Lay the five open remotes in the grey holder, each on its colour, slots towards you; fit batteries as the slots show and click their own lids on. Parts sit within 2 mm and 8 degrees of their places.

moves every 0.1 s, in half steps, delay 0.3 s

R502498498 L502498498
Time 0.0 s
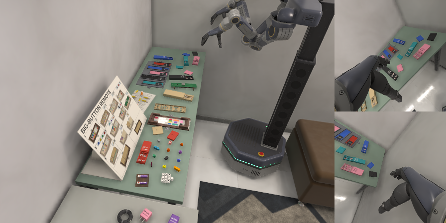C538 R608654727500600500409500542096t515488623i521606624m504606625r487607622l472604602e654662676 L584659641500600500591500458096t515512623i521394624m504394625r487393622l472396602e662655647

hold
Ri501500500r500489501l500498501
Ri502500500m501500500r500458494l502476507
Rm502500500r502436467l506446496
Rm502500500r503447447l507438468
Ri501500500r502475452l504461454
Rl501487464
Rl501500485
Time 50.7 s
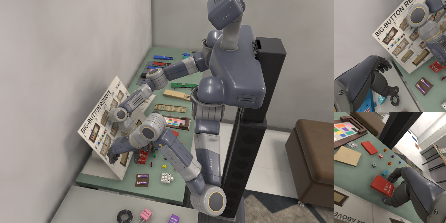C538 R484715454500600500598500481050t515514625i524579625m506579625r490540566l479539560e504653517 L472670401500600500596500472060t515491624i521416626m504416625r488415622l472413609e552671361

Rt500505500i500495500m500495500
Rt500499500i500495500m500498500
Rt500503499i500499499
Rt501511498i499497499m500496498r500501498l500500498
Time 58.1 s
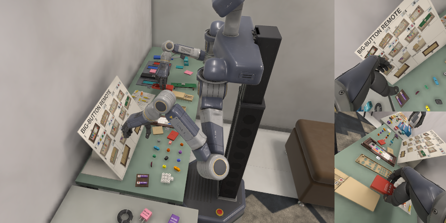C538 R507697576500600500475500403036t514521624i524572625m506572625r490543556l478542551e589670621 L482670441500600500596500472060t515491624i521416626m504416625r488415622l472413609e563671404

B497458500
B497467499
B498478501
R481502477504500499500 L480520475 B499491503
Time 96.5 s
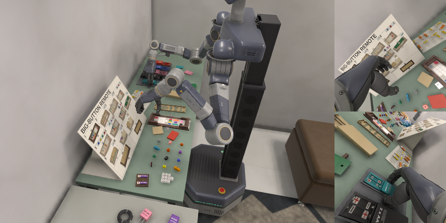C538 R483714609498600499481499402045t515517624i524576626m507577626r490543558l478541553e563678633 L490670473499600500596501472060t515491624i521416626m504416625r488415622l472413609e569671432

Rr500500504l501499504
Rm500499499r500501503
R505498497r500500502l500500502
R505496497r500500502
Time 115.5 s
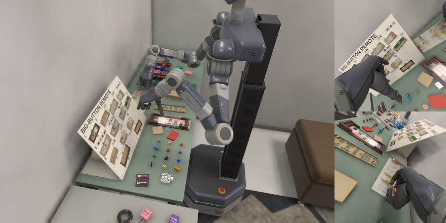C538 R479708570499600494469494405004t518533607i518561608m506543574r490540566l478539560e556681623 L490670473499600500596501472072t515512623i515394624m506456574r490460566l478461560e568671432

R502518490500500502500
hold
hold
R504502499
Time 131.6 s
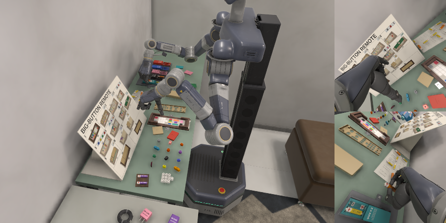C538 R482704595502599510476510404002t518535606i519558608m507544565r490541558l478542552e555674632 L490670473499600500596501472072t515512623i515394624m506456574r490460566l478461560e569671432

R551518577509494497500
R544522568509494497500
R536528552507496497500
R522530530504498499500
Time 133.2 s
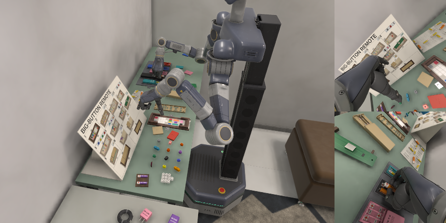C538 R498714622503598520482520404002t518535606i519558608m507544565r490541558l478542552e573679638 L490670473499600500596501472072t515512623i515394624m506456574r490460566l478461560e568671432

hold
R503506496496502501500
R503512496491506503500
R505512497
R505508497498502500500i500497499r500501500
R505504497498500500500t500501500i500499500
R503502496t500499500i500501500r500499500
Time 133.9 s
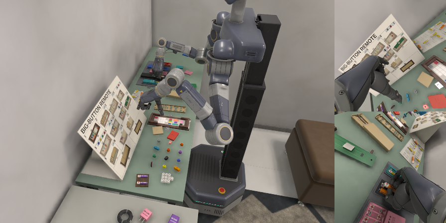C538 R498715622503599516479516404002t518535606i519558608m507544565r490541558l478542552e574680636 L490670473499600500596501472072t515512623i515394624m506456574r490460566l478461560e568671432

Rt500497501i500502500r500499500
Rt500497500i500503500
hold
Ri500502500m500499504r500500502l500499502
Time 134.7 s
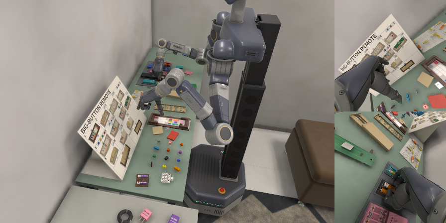C538 R498716622503599515479515403006t518531606i518562608m507543567r490541559l478541553e574680636 L490670473499600500596501472072t515512623i515394624m506456574r490460566l478461560e568671432

R505488497484496501500r500500502l500500502
R505490497477496503500t500504500i500496500r500500504l501499503
R505496497484496501500t500505500i500495500m500500501l501499503
R505500497494498501500i500495500
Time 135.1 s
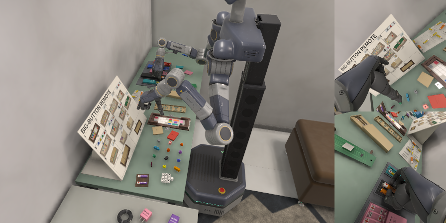C538 R498714622502599511480511403006t518531606i518562608m506543573r490540562l478540557e574680636 L490670473499600500596501472072t515512623i515394624m506456574r490460566l478461560e568671432

R503500496498500500500i501495500
Ri501495500
R505504497t500501500i501495499
R505506497t500502500i500496499
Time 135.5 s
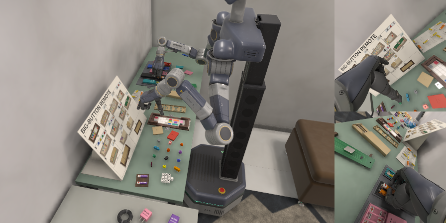C538 R498713622500600501482501402000t518536606i518558608m506543574r490540566l479539560e574680636 L490670473499600500596501472072t515512623i515394624m506456574r490460566l478461560e568671432

R505516497t500503500
R505524497t500504500i500498500
R505528497t500500499i500499500
R505526497t500502498i500497499m500500497r500501498l500500498
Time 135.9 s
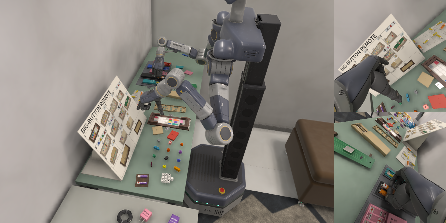C538 R498714622500600500482500402000t518537606i519552607m506543574r490540566l479539560e574680636 L490670473499600500596501472072t515512623i515394624m506456574r490460566l478461560e568671432

R505524495r500500497l501500497
R505522497m500500497
Rm500500497r500500497l501501497
hold
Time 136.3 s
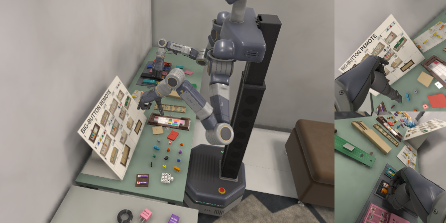C538 R498717622500600500482500402000t517537605i520551605m506543573r490540565l479539559e574681635 L490670473499600500596501472072t515512623i515394624m506456574r490460566l478461560e568671432

Rm500500497r500500497l500500498
Rm500500497r500500497l500500498
hold
Rm500500497r500501498l500501498
hold
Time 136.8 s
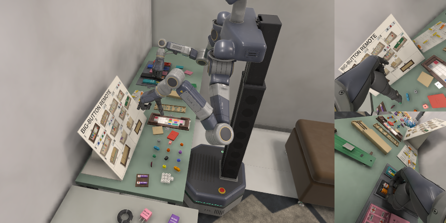C538 R498717622500600500482500402000t517537604i520550604m506544568r490540560l479540554e574681635 L490670473499600500596501472072t515512623i515394624m506456574r490460566l478461560e568671432

hold
Rm500501499r500501499l500501499
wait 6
R505508497i500499502r499501500
R505494497t500502500i499502502m500500502r499500501l501500501e483482516
R505476495t501498501i499507502m500498504r500500504l500500503
R502462486t500495502i498510502m500499508r500497505l501497505
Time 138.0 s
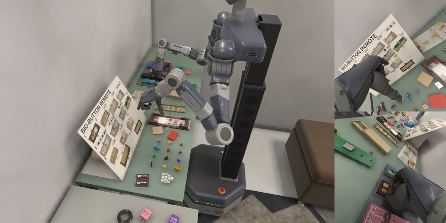C538 R498717622500600500482500402000t517537604i520550605m506545565r490542558l478541552e574681635 L490670473499600500596501472072t515512623i515394624m506456574r490460566l478461560e568671432

R493458454500502502500i499509501r500499507l501498506
R479464424500504500500t500497501r500499505l500499504
R472476405500506500500m500500502r500500502l500500502
R469484398500508500500m500500502r500500501l500500501e453490489
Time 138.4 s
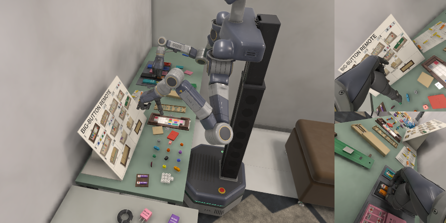C538 R497711620500600500481500402000t518535606i518558607m506543570r490540562l479540556e573680636 L490670473499600500596501472072t515512623i515394624m506456574r490460566l478461560e568671432

R468492394498508500500e452490486
R468496394500508502500e450490482
R470500394500508502500
R470504394498508502500
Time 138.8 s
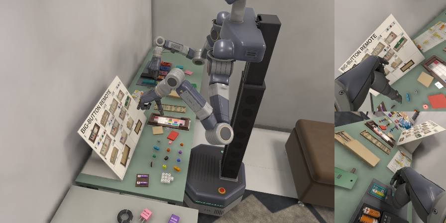C538 R490705599500600500476500403004t518533606i518561608m506543574r490540565l479539559e564679632 L490670473499600500596501472072t515512623i515394624m506456574r490460566l478461560e568671432

R470510396498508500500
R469516398500508500500
R472522407500508502500
R478528420500506502500
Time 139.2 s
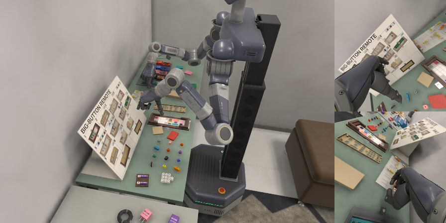C538 R481706573500600499470499405004t518533606i518561608m506543574r490540566l479539559e554679626 L490670473499600500596501472072t515512623i515394624m506456574r490460566l478461560e568671432

R486532447e478492482
R494530473500502502500e489494494
R501518492
R504506499
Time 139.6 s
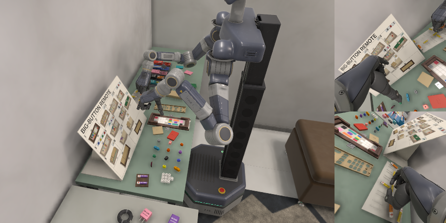C538 R476710557500600499466499406004t518533606i518561608m506543574r490540566l479539559e547678618 L489670473499600500596501472072t515512623i515394624m506456574r490460566l478461560e568671432

hold
hold
hold
hold
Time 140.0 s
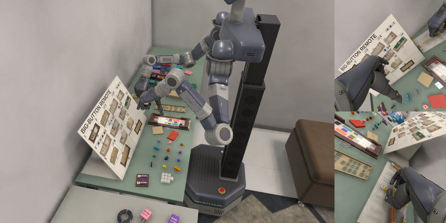C538 R475713555499600498465498406004t518533606i518561608m506543574r490540566l479539559e548678618 L490670473499600500596501472072t515512623i515394624m506456574r490460566l478461560e568671432

R503502496
hold
hold
hold
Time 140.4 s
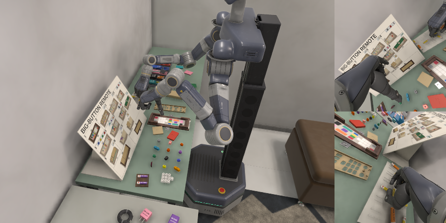C538 R475713555499600498465498406004t518533606i518561608m506543574r490540566l479539559e548678618 L490670473499600500596501472072t515512623i515394624m506456574r490460566l478461560e568671432

hold
R504514499496498501500
R506526499490496502500
R504528499
R504524499498498502500t500504500i500496500
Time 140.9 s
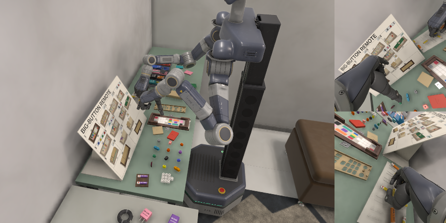C538 R475715555499600496466496406004t518533606i518561608m506543574r490540566l479539559e549679618 L490670473499600500596501472072t515512623i515394624m506456574r490460566l478461560e568671432

R505514497t500505500i500495500
R503506496
R503504496i501495500
Rt500497500i500499500
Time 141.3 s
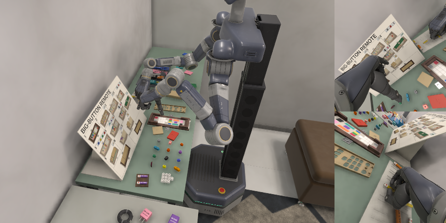C538 R475719555498600493468493406000t518536606i518559608m506543574r490540566l479539559e551681617 L490670473499600500596501472072t515512623i515394624m506456574r490460566l478461560e568671432

Rt500500498i500498498m500500498r500500499l500500499
Rt500502497i500497497m500500497r500500497l501500497
Rt500504498i501496498m500500497
Rm500500497r500500497
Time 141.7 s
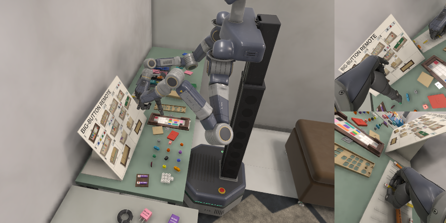C538 R475719555498600493468493406000t518535607i519556608m506543574r490540566l479539559e551681617 L490670473499600500596501472072t515512623i515394624m506456574r490460566l478461560e568671432

Rm500500497r500500497l501500498
Rm500500497l500500498
Rm500500497r500500497l500500498
R506502499
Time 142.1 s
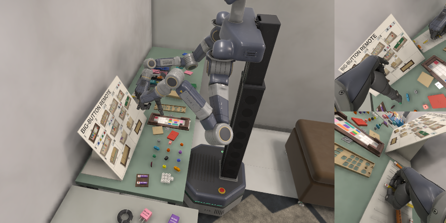C538 R475719555498600493468493406000t518535606i519556607m507544570r490540562l479539556e551681617 L490670473499600500596501472072t515512623i515394624m506456574r490460566l478461560e568671432

Rm500500497r500501498l500501498
hold
hold
Rm500501498r500501499l500501499
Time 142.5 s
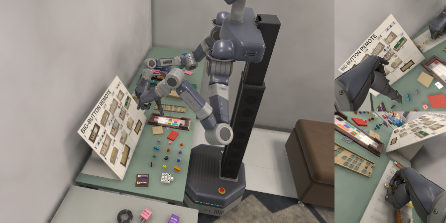C538 R475719555498600493468493406000t518535606i519556608m507544566r490541559l479540553e552681617 L490670473499600500596501472072t515512623i515394624m506456574r490460566l478461560e568671432

R505500497
R505496497
R505488497
R502474498
R505460509
R512450526
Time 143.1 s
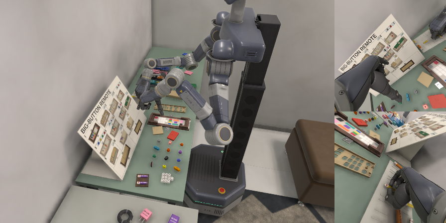C538 R475718555498600493468493406000t518535606i519556608m507545564r490542558l478541552e551681617 L490670473499600500596501472072t515512623i515394624m506456574r490460566l478461560e568671432

R521452550502498498500
R528466577504496499500
R534480594502494498500e526492542
R537488599502492498500e528492543
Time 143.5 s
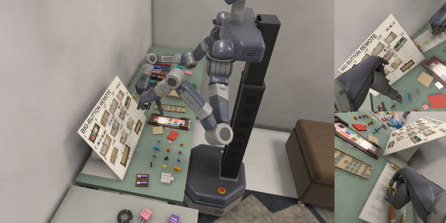C538 R477708562498600494468493406000t518535606i519556608m507545564r490542558l478541552e552679621 L489670473499600500596501472072t515512623i515394624m506456574r490460566l478461560e568671432

R535492599504494499500e526492539
R535496599504494499500e523490534
R535500599505494497500e521488534
R533502598503494496500e519484533
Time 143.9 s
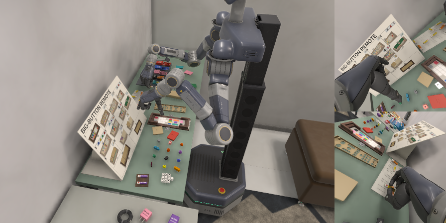C538 R484704581498600495472495404000t518535606i519556608m507545564r490542558l478541552e561680629 L490670473499600500596501472072t515512623i515394624m506456574r490460566l478461560e568671432

R533504598502494498500e517482533
R535506599504494499500
R535510599504494499500
R536512597504494499500
